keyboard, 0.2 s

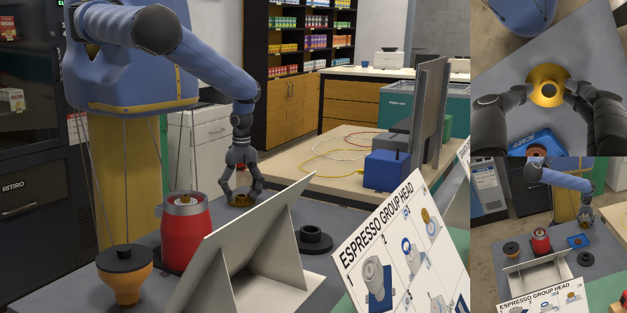R 20 556 1468, 0 100 1, 93 0 37, 56, tips 0 -40 177, 15 39 178, -15 39 178. Base. Camera 588, 0 28 96, 100 0 0

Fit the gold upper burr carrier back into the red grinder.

> x2 thumb 0 3 0 index 0 -3 0 middle 0 -3 0
